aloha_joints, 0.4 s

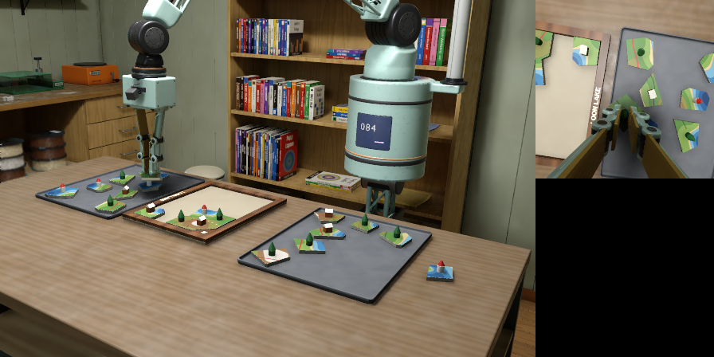R joints 25 56 90 0 33 -25, 823 -364 896, 2 -1 -100, 1 -100 2, 14. Torso joints 239. Camera 1838 663 1298, -81 -51 -29, -54 84 2
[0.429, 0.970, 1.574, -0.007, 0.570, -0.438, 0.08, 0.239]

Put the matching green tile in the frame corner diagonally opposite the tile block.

[0.390, 0.895, 1.829, 0.000, 0.420, 0.226, 0.00, 0.239]
